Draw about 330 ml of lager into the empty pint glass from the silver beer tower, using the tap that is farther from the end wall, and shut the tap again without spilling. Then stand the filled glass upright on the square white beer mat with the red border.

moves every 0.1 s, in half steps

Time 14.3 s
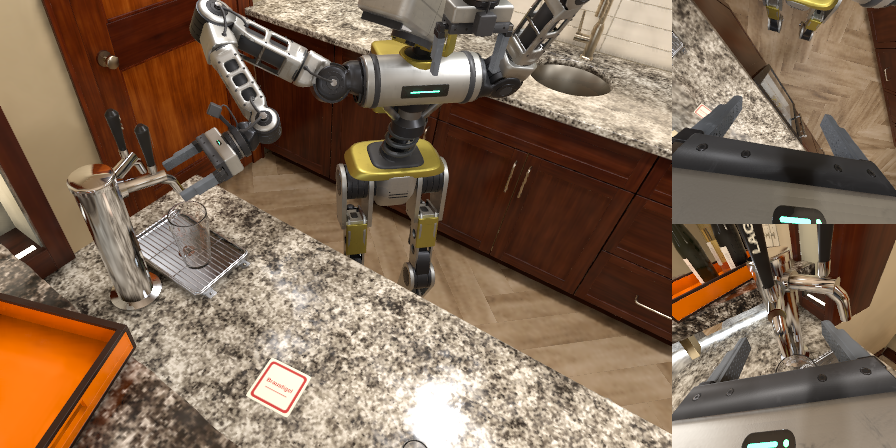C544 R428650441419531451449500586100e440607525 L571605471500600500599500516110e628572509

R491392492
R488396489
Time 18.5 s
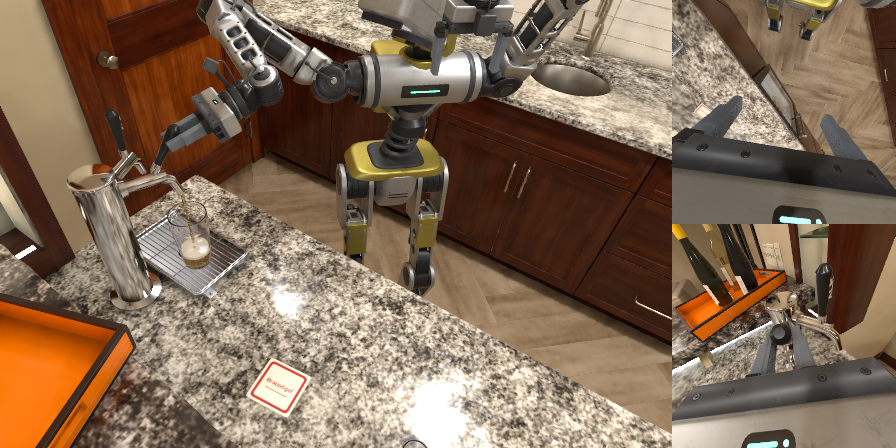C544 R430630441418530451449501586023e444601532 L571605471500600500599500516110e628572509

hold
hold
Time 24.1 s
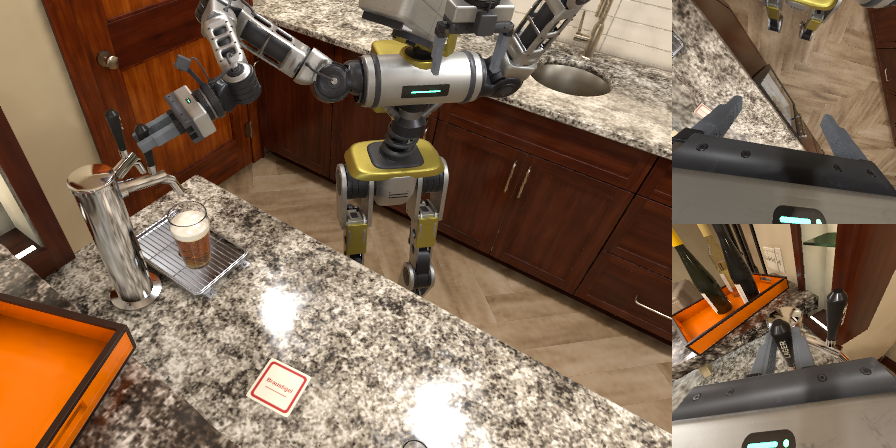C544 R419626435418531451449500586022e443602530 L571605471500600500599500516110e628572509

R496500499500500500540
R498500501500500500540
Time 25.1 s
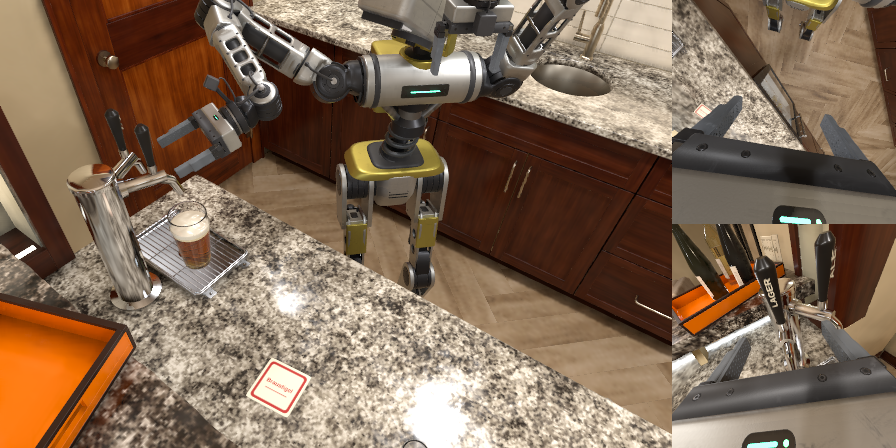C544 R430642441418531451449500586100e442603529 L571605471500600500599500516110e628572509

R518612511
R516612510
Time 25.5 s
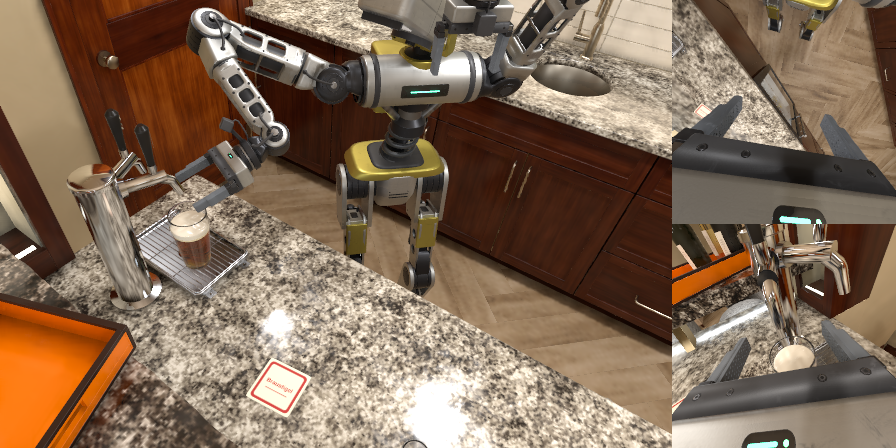C544 R433666444418530451449500586100e438612518 L571605471500600500599500516110e628572509

R511610507
R511602507
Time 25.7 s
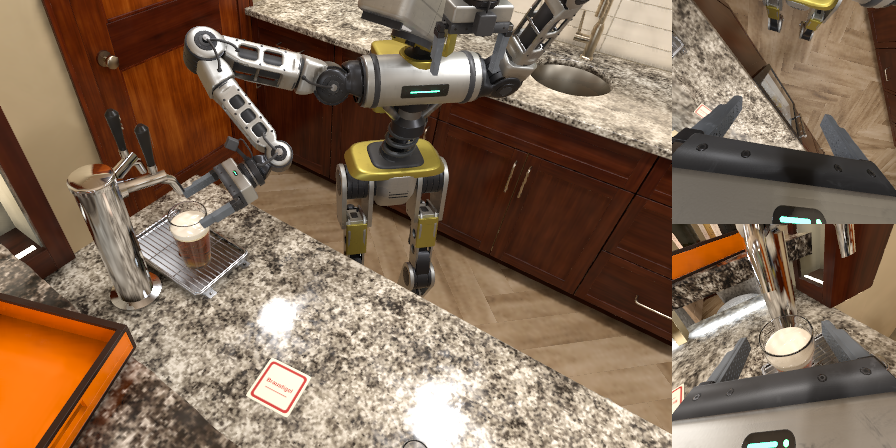C544 R434675444418530451449500586100e435621512 L571605471500600500599500516110e628572509

R511582507
R508558506
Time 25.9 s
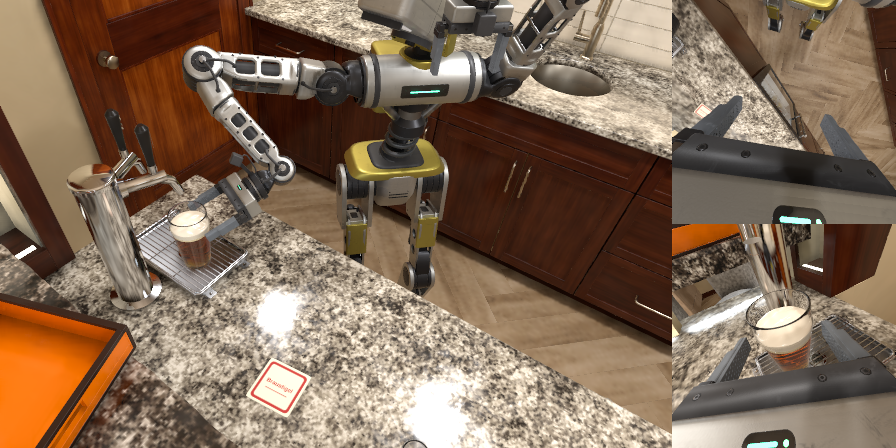C544 R435686445418531451449500586100e434629509 L571605471500600500599500516110e628572509

R503530503
hold
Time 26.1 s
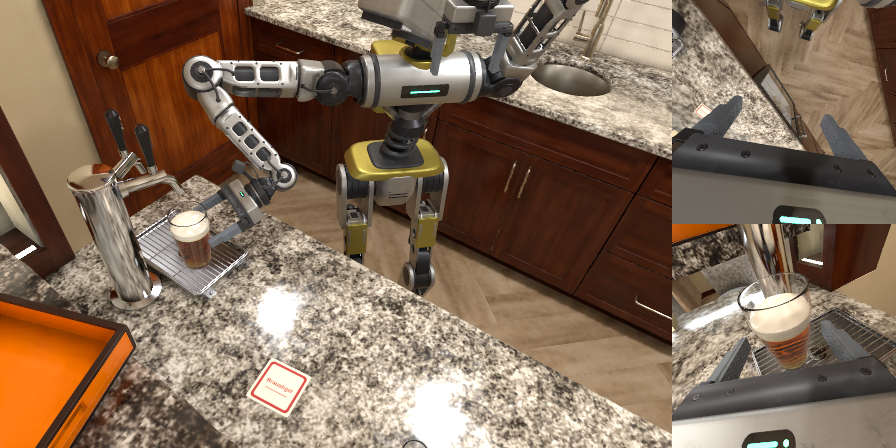C544 R436691446418531451449500586100e434633508 L571605471500600500599500516110e628572509

hold
hold
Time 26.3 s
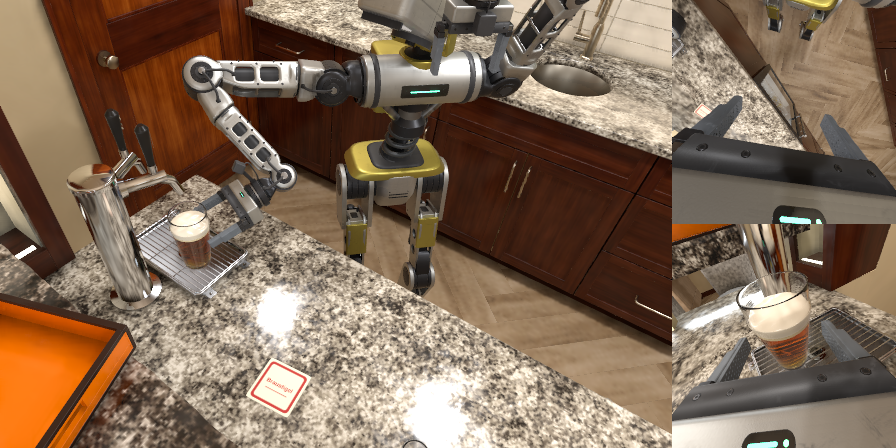C544 R436691446418531451449500586100e434632508 L571605471500600500599500516110e628572509

hold
hold
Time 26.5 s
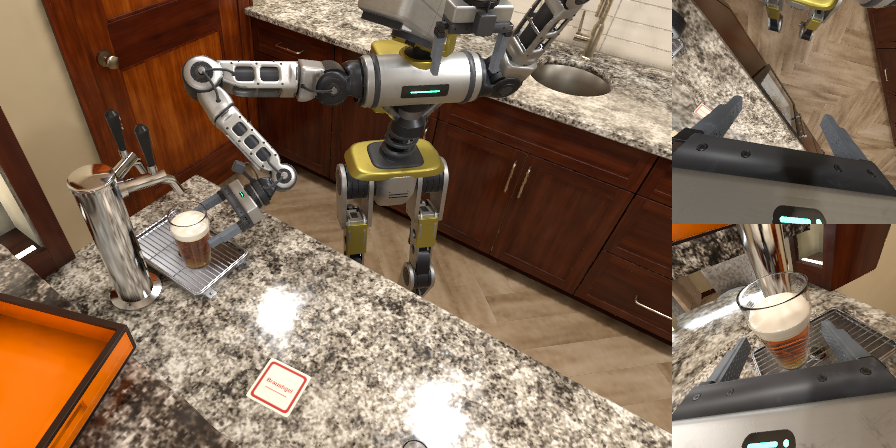C544 R436691446418531451449500586100e434632508 L571605471500600500599500516110e628572509

R499498498
hold
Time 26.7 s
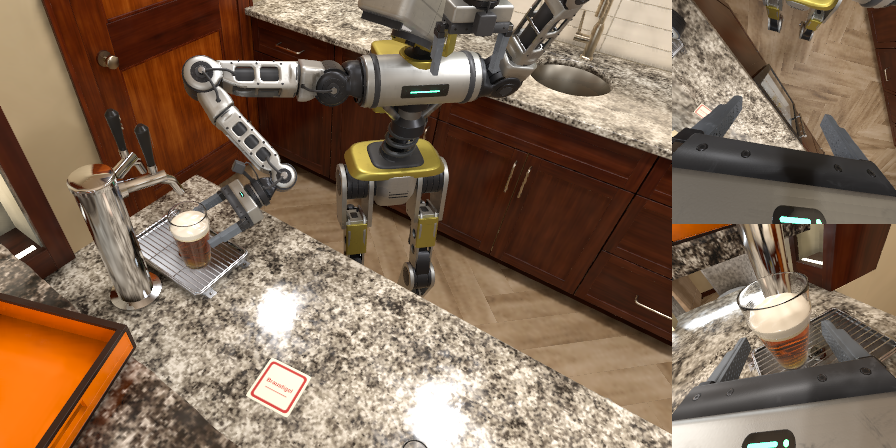C544 R436691446418531451449500586100e434632508 L571605471500600500599500516110e628572509

hold
hold
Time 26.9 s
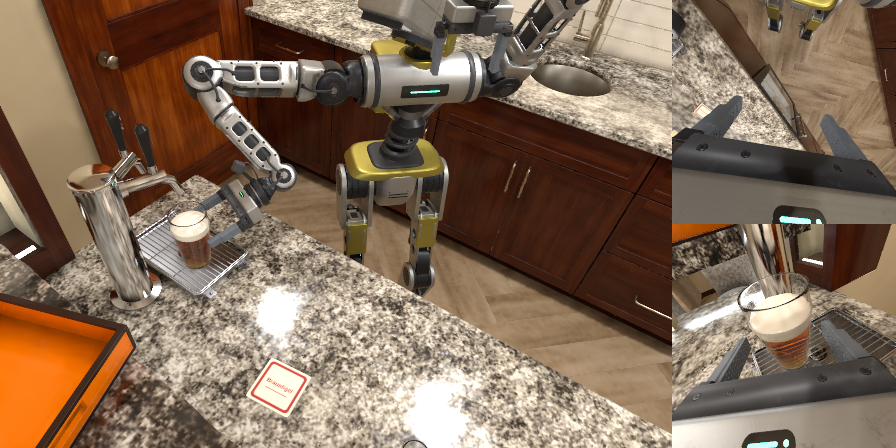C544 R436691445418531451449500586100e434632508 L571605471500600500599500516110e628572509

R490502495500500500510
R480504489
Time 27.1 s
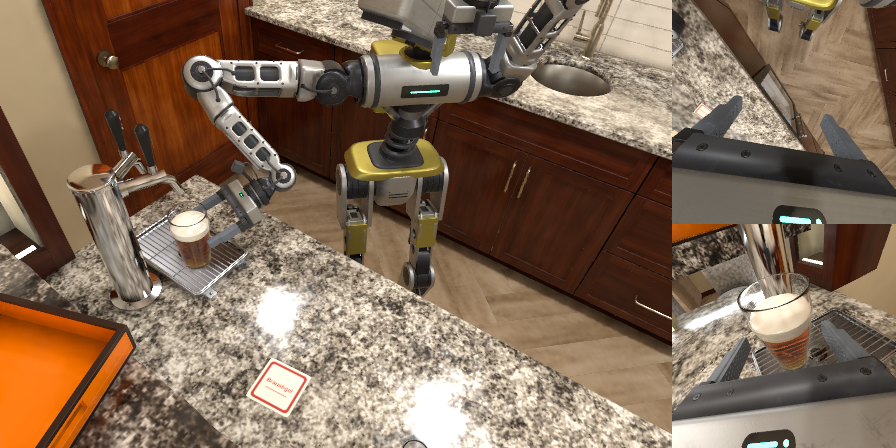C544 R435691445418531451449500586109e434632508 L571605471500600500599500516110e628572509

R468508485
R463508482
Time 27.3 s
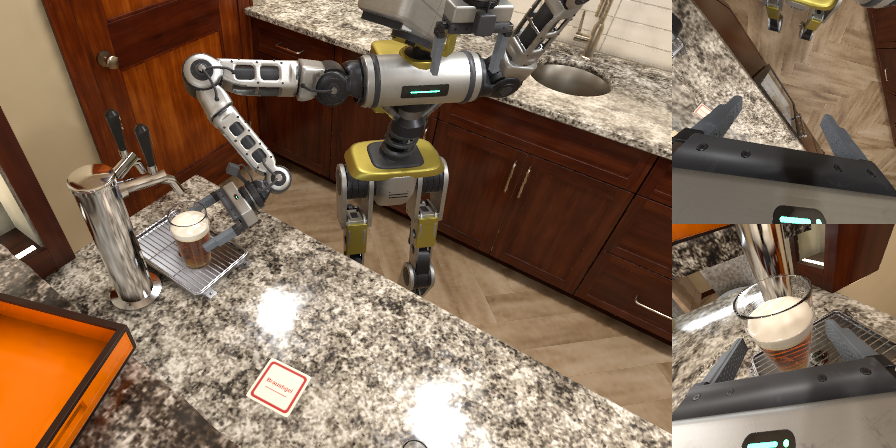C544 R433691444418531451449500586110e434631508 L571605471500600500599500516110e628572509

R466506483
R473506487
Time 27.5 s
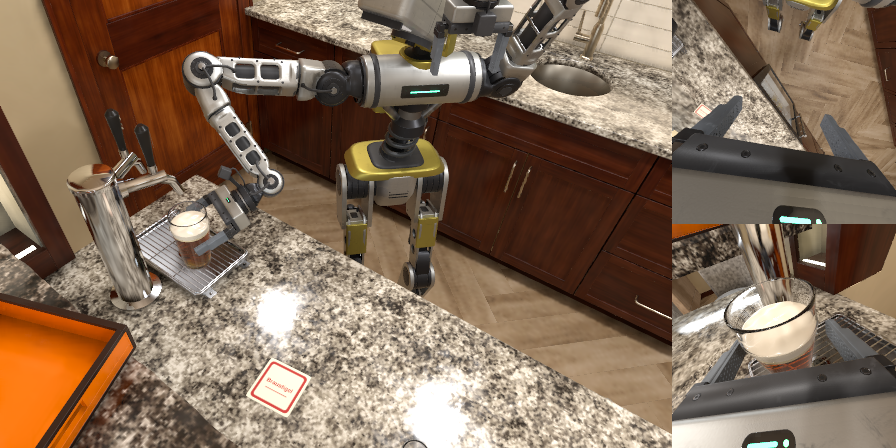C544 R428692441418531451449500586110e434630509 L571605471500600500599500516110e628572509

R486504494
hold
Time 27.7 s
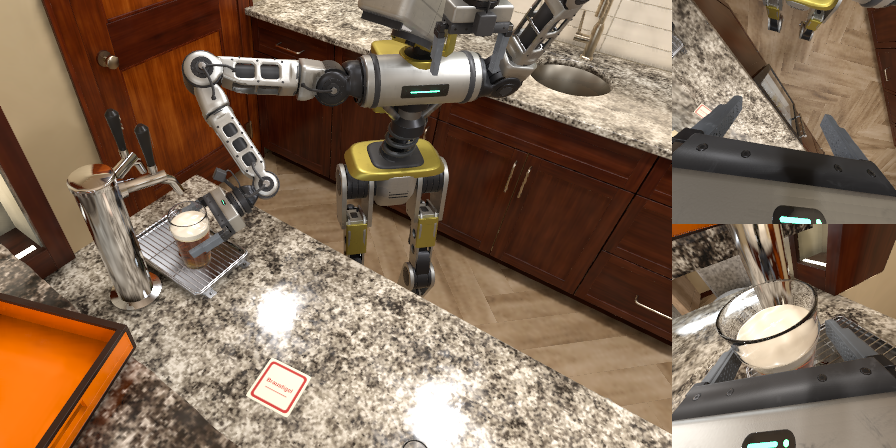C544 R426693441418531451449500586110e434630509 L571605471500600500599500516110e628572509

hold
hold
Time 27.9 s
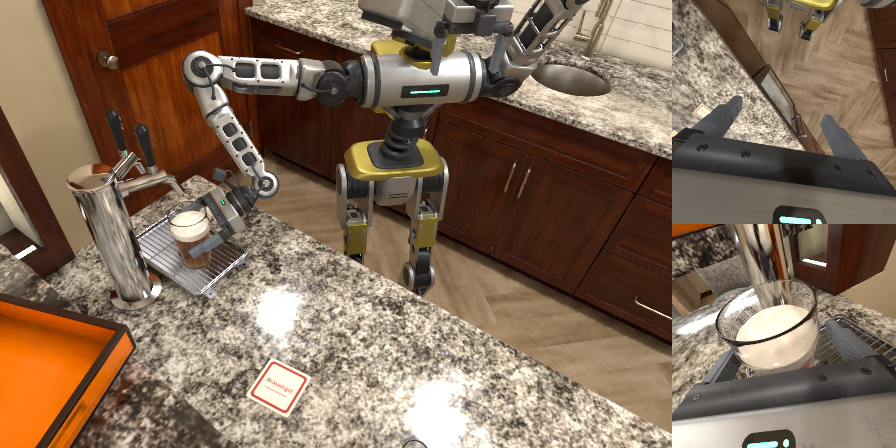C544 R426693441418531451449500586110e434630509 L571605471500600500599500516110e628572509

hold
hold
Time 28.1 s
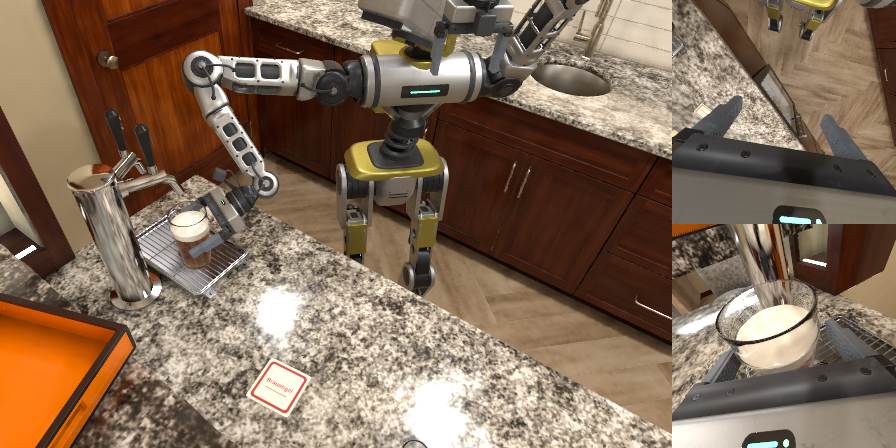C544 R426693441418531451449500586110e434630509 L571605471500600500599500516110e628572509

R502502499
hold
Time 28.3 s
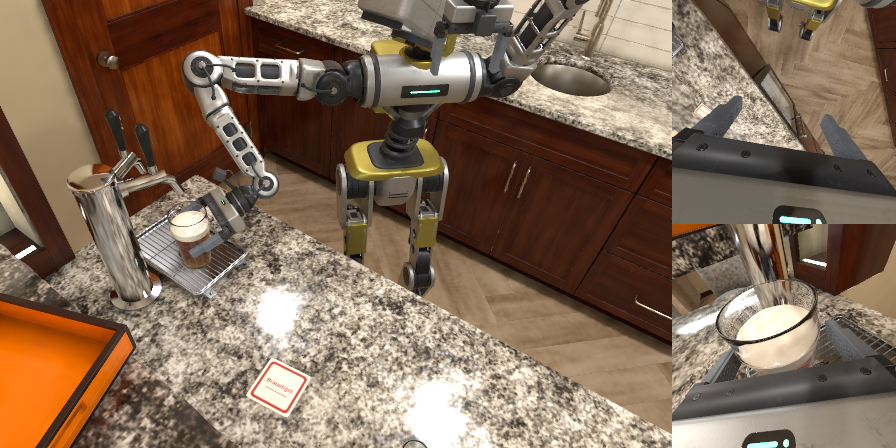C544 R426693441418531451449500586110e434630509 L571605471500600500599500516110e628572509

R500500500
hold
